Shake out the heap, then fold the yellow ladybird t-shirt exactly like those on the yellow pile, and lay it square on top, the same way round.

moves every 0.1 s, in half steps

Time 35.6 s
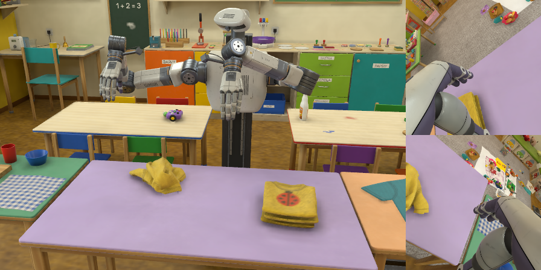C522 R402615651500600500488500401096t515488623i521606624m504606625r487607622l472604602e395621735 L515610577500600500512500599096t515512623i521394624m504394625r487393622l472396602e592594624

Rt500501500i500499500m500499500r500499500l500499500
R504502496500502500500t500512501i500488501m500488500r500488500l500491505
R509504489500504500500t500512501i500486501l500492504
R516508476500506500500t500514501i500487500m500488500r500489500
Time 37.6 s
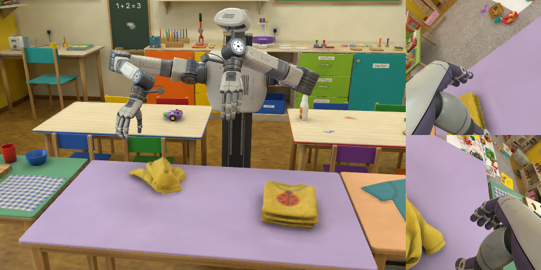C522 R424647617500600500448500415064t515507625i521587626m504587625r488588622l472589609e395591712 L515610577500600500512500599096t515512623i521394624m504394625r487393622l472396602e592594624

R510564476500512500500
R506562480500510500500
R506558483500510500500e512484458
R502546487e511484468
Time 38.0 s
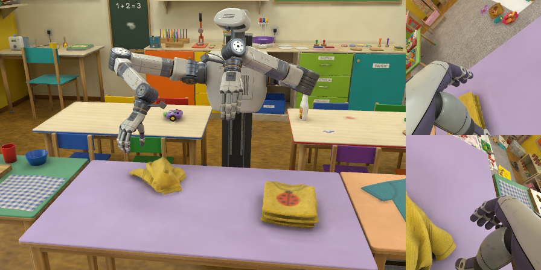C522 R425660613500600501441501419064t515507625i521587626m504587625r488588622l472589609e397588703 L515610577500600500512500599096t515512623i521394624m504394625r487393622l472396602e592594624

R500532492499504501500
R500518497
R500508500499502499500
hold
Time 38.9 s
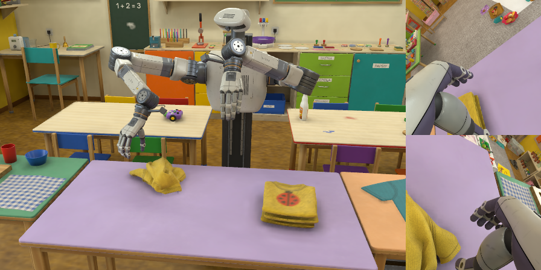C522 R425664612500600500440500420064t515507625i521587626m504587625r488588622l472589609e398587699 L515610577500600500512500599096t515512623i521394624m504394625r487393622l472396602e592594624

R500534500501498501500e509488480
R500540497e509492478
R502546496500496500500e509496475
R502546496e512492472
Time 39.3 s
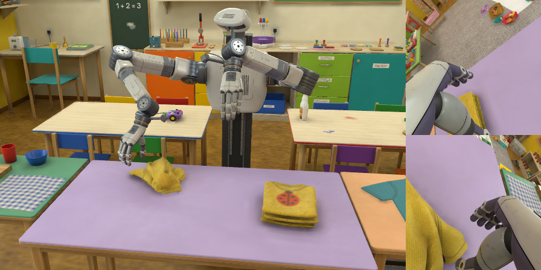C522 R425673612500600500442500419064t515507625i521587626m504587625r488588622l472589609e400585695 L515610577500600500512500599096t515512623i521394624m504394625r487393622l472396602e592594624

R501546499500496500500e515488469
R501546499e516492465
R501544499500498500500e514502468
R500542497499498499500e512502472
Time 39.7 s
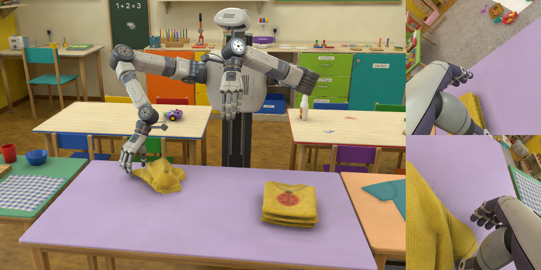C522 R426682612500600500443500418064t515507625i521587626m504587625r488588622l472589609e403584688 L516610577500600500512500599096t515512623i521394624m504394625r487393622l472396602e592594624

R501536499e512502475
R501526499500498500500e510500479
Re506500489
R500504500
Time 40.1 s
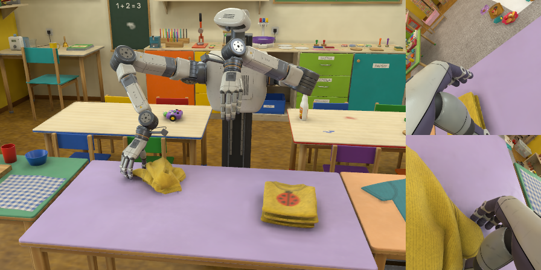C522 R426687611500600500444500417064t515507625i521587626m504587625r488588622l472589609e405584684 L515610577500600500512500599096t515512623i521394624m504394625r487393622l472396602e592594624

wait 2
R500502500
R500504500
R500504500
R500504500
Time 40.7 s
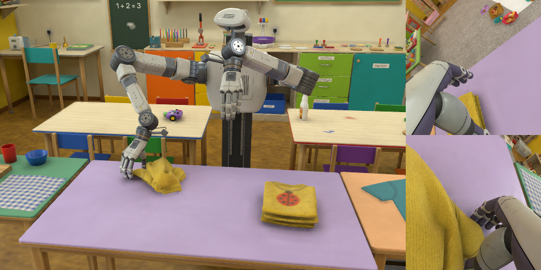C522 R426687611500600500444500417064t515507625i521587626m504587625r488588622l472589609e405584684 L515610577500600500512500599096t515512623i521394624m504394625r487393622l472396602e592594624

R500504500
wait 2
Rt500503500i500497500m500495500r500495500l500497500
hold
Rt500503500m500495500r500495500l500497500
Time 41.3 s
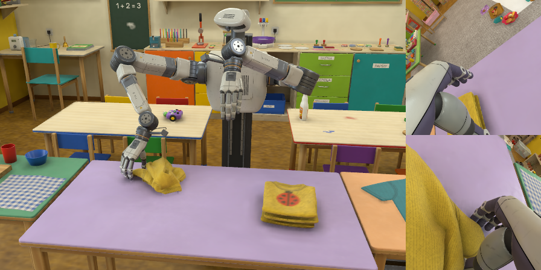C522 R426687611500600500444500417061t515508625i521586626m504583625r488584622l473586610e405584684 L515610577500600500512500599096t515512623i521394624m504394625r487393622l472396602e592594624

Rt500503500i500496500m500495500r500495500l500496500
Rm500495500r500495500l500496500
Rt500503500i500496500m500495500r500495500l500496500
Rt500504500i500496500m500495500r500495500l500497500
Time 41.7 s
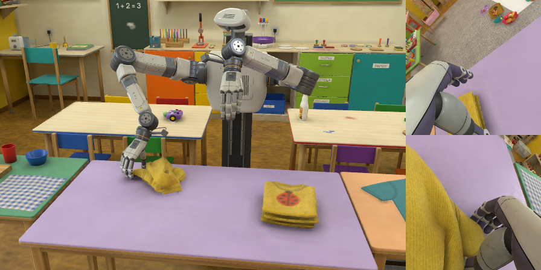C522 R426687611500600500444500417055t515511625i521584626m504578625r488578622l473581610e405584684 L516610577500600500512500599096t515512623i521394624m504394625r487393622l472396602e592594624

Rm500495500r500495500l500496500
Rt500504500i500496500m500495500r500495500
Rt500505500i500496500m500495500r500495500l500496500
Ri500495500m500495500r500495500l500496500
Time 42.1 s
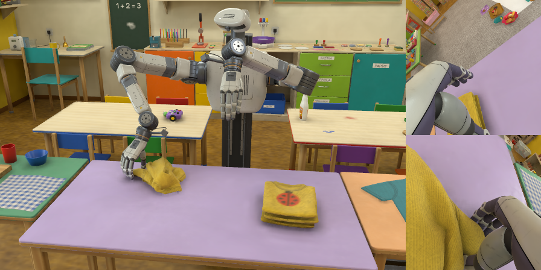C522 R426687611500600500444500417047t515514625i521581626m504571625r488571622l472577610e405584684 L516610577500600500512500599096t515512623i521394624m504394625r487393622l472396602e592594624

Rt500505500i500495500m500495500r500495500l500496500
Rt500506500i500495500m500495500r500495500l500496500
Rt500506500i500495500m500495500r500495500l500496500
Rt500506500i500494500m500495500r500495500l500496500
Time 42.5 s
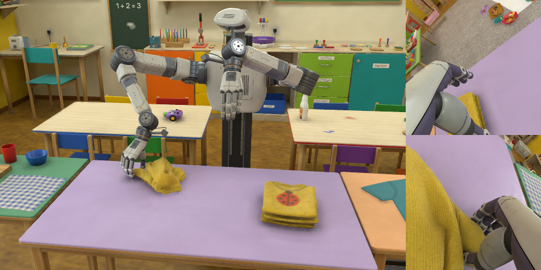C522 R426687611500600500444500417036t515519625i521577626m504565625r488565622l472572610e405584684 L516610577500600500512500599096t515512623i521394624m504394625r487393622l472396602e592594624

Rt500507500i500494500m500495500r500495500l500495500
Rt500507499i500493499m500495500r500495500l500495500
Rt500508499i500493499m500495500r500495500l500494500
Rt500507500i500494500m500495500r500494500l500494500
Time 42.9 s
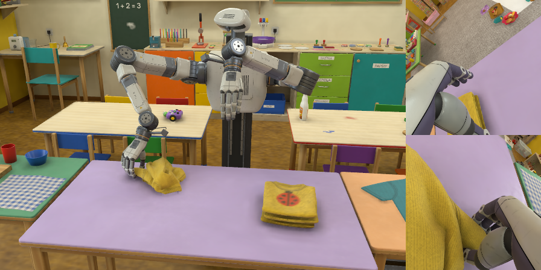C522 R426687611500600500444500417024t515525625i521569625m504559625r488559622l472565610e405584684 L516610577500600500512500599096t515512623i521394624m504394625r487393622l472396602e592594624

Rt500506500i500496500m500495500r500494500l500494500
Rt500507500i500496500m500495500r500494500l500494500
Rt500508499i500495500m500495500r500494500l500494500
Rt500509499i500495500m500494500r500494500l500494500
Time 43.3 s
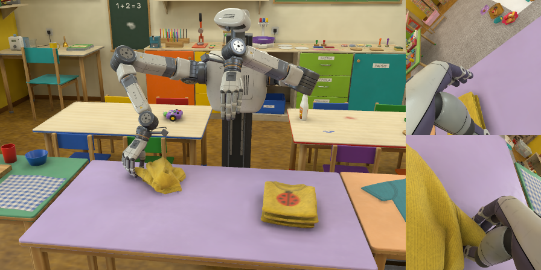C522 R426687611500600500444500417013t515530625i521563625m504552626r488551622l472557610e405584684 L516610577500600500512500599096t515512623i521394624m504394625r487393622l472396602e592594624

Rt500508499i500495500m500494500l501494500
Rt500507500i500495500l501494500
Rt500507499i500495500
Rt500503499i500494500l500497499
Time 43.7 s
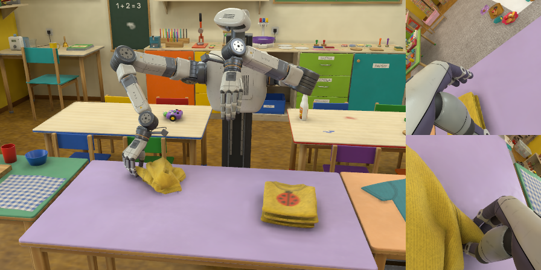C522 R426687611500600500444500417004t515534626i521557626m504549627r488547622l473550610e405584684 L516610577500600500512500599096t515512623i521394624m504394625r487393622l472396602e592594624

Ri500494500
Ri500493499
Ri500493498
Rt501510497i500495498m500497498
